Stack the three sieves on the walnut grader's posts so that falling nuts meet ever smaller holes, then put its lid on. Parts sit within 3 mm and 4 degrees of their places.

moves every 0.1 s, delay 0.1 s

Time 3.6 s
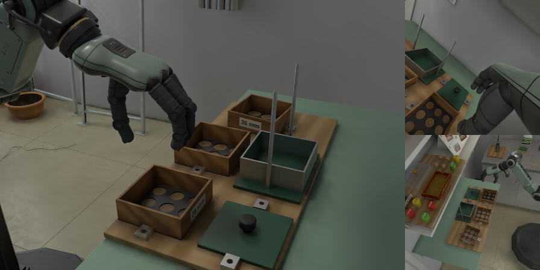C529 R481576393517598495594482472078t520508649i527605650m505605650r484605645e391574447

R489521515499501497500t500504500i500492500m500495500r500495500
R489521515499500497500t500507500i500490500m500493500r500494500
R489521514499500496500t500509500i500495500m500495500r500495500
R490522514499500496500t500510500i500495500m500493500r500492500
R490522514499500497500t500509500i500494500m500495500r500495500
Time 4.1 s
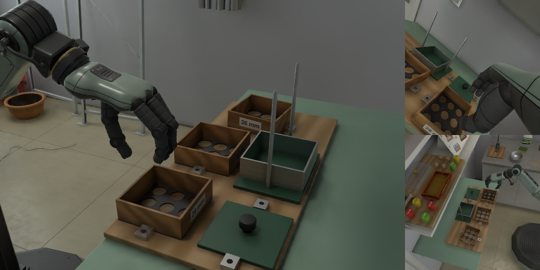C529 R475588401524597492592475471058t520518649i527594650m505596650r484596645e377578460

R490523514499501497500t500509500i500491500m500493500r500494500
R490523513499501496500t500503500i500494500m500495500r500495500
R490521512499500496500t500503500i500494500m500493500r500492500
R492518511499500497500t500503500i500494500r500495500
R495512507m500495500r500495500
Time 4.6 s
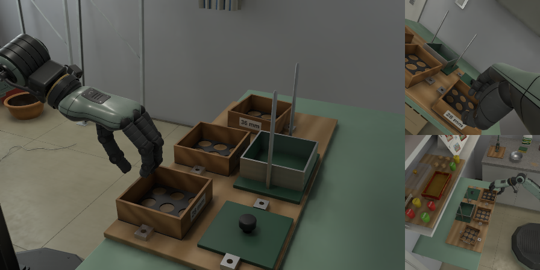C529 R470600408530595490590468471038t520527649i527583650m505586650r484585645e364579472

R498505503500500499500t500504500m500495500r500497500
Rt500504499i500497499m500499499
Rt500510498i500494498m500497499r500499500
Rt500499500i500501500m499500500
R500505500t500502500i500499500m500499500
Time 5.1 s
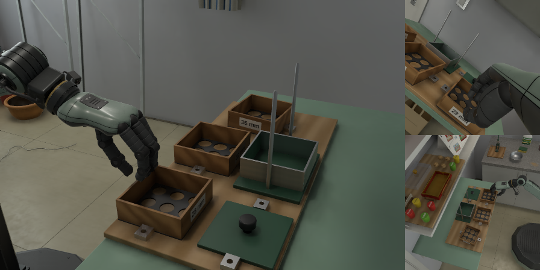C529 R469602410531594490590467471023t520536648i527576649m505580649r484581645e361579475

R499512500t499496501i500503501m500501501
R499518500r500498500
R499521500t500503500i500499500m500499500r500497500
R499521500t500501500i500499500m500498500r500499500
R500518501t500503500i500499500r500499500
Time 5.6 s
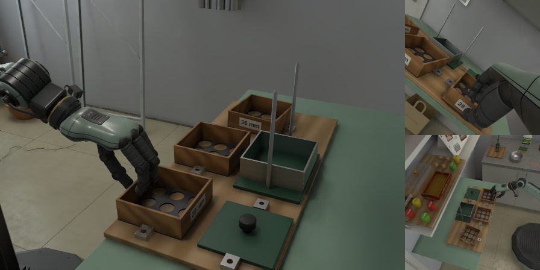C529 R469610410531595490590467471026t520534648i527578650m505580650r484579645e359578476

R500512501t501509498i500495499m500497499
Rt500501500i500499500m500499500
Rt500497500i500501500m500499500
Rt499495501m500501500
Rt500501500i500497500m500497500r500496500
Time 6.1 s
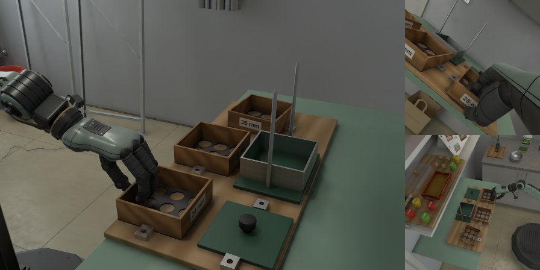C529 R469614410531594490590467471022t520536648i527577650m505578650r484578645e359578477

Rt500503500m500496500r500495500
Rt500504500i500496500m500496500r500495500
Ri500496500m500495500r500495500
Rt500503500i500496500m500495500r500495500
Rt500503500i500496500m500495500r500495500
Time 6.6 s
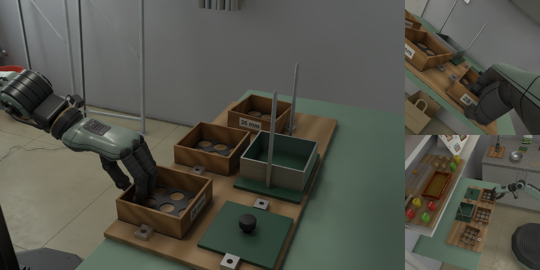C529 R469614410531594490590467471013t520539648i527571650m505572650r484571645e359578477

Rt500503500i500496500m500495500r500495500
Rt500503500i500496500m500495500r500495500
Rt500503500i500496500m500495500r500495500
Rt500503500i501500500m500495500
Ri500498499m500500499r500497500
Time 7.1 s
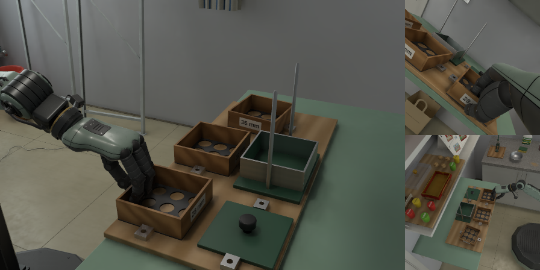C529 R469614410531594490590467471003t520543648i527567650m505565650r484563646e359578477

Rt501510496i500493497m500499498
Rt501517494i499489496m500496497
Rt502518493i499489496r500496498
R500500500i499489496m501495498
hold
Rt501517494
hold
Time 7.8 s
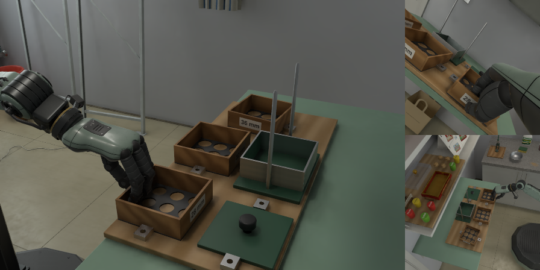C529 R469615410531595490590467471000t520546648i527566650m506564649r484561645e359578477

hold
R500493499
R500484500500499499500
R501470501499498498500
R504457503499498497500
R510452508499499498500
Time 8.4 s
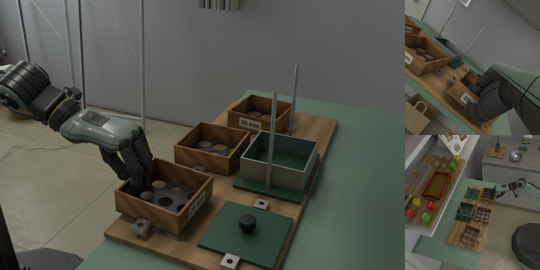C529 R469608410532594490590466473000t520546648i527566650m506564649r484561645e359578476

R518452514499499499500
R524455518
R528458520500499499500
R529460522
R529460523500499499500
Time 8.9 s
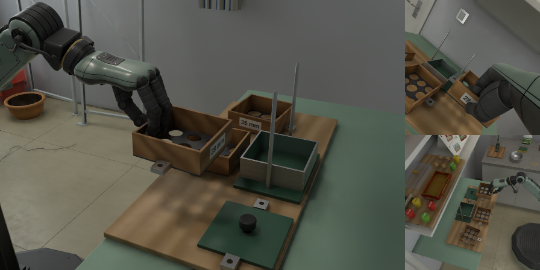C529 R480583418534593489590464475000t520546648i527566650m506564649r484561645e367579469

R529460522i500487495m500496499
R529460522
R530462522
R533464522500499499500
R539472520
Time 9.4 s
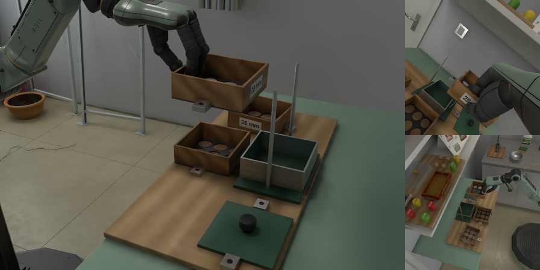C529 R496561430535593489590464475000t520545648i527566650m506563650r484561645e389577461

R545483518
R547493515
R545499513500499499500
R534504509
R520509505
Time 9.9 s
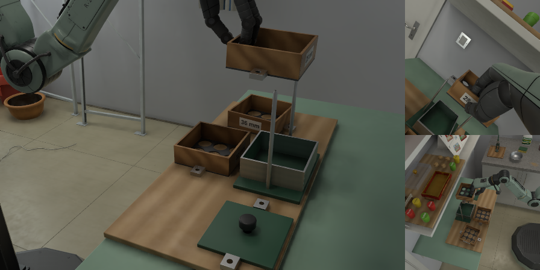C529 R520553439534593490590464476000t520545648i527566650m506563650r484561645e411570460

R508508502
R501504500
hold
hold
hold
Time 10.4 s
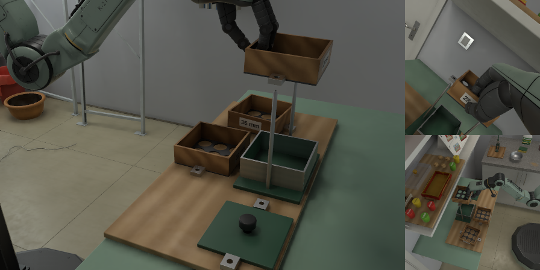C529 R526556440535593490590464477000t520545648i527566650m506563650r484561645e412569460

R500502500
R500506499500501500500
R499509499
R499509500
R500509500
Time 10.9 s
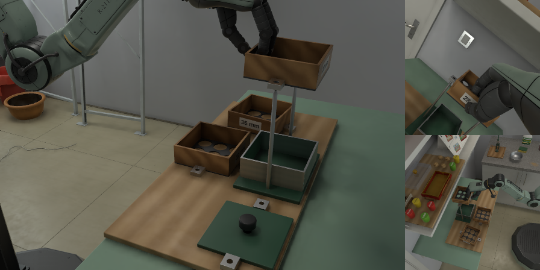C529 R526559440535593490590464476000t520545648i527566650m506563650r484561645e411569460

R500509500
R500510500
R499509500t500517494m500496498r501497499
R499505500
hold
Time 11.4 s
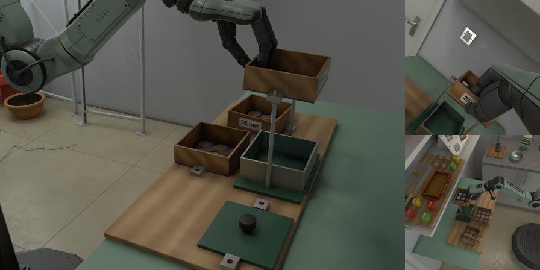C529 R526564440535593490590464476000t520545648i527566650m506563650r484561645e408571461

hold
hold
R500509501
R500520501
R500530501
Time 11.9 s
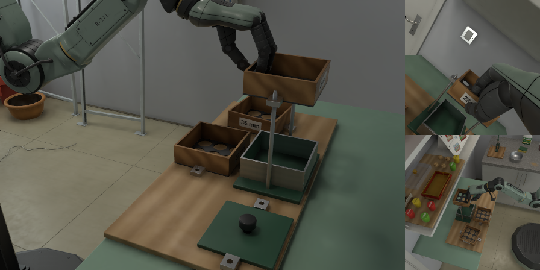C529 R526568440535593490590464476000t520545648i527566650m505563650r484561645e407571461

R500536500
R500539500
R499539500
R499538500
R499537500
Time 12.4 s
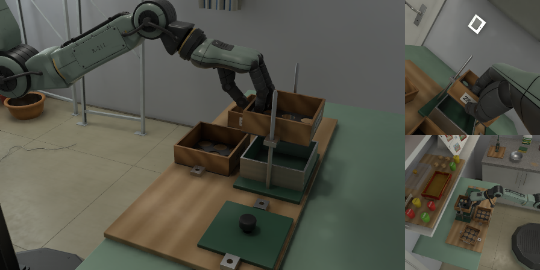C529 R526589440534593490590464476000t520545648i527566650m505563650r484561645e399574463

R500528500
R499520500
R500509500
hold
hold
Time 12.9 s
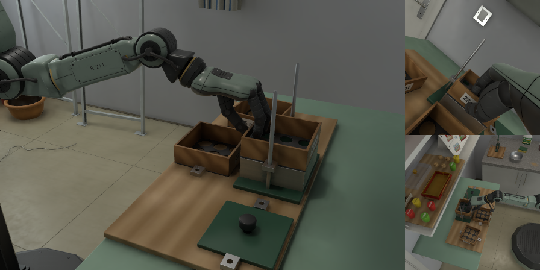C529 R526600440535593490590464476000t520545648i527566650m505563650r484561645e395576463

hold
R499500500t499508497i500494498m500498499r500498499
Rt500501500i500499500m500499500r500499500
Rt500499500i500501500m500501500r500501500
R500499500
Rt500500499i500501500m500501500r500502500
Rt500500499i500501500m500502500r500502500
Rt500496500i500505500m500505500r500505500
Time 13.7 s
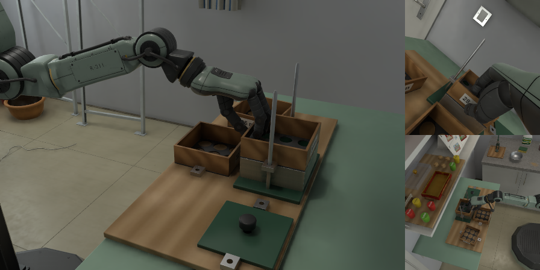C529 R526600440535593490590463476005t520543648i527568650m505565650r484563646e395576463

Rt499490501i500509500m500512500r500509499
Rt499490501m500511500r500509499
Rt499495500i500505500r500511500
Rt500500501
Rt500501500
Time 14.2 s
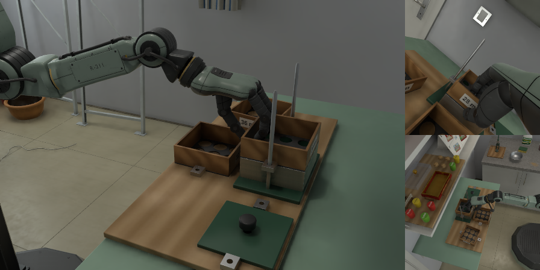C529 R526600440535593490590463476025t519533648i527577650m505577650r484576645e395576463

Rt500501500
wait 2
R500490500t500499500i500501500m500501500r500501500
R499481501t500498500i500502500m500502500r500502500
R495477503m500502500
R488480506
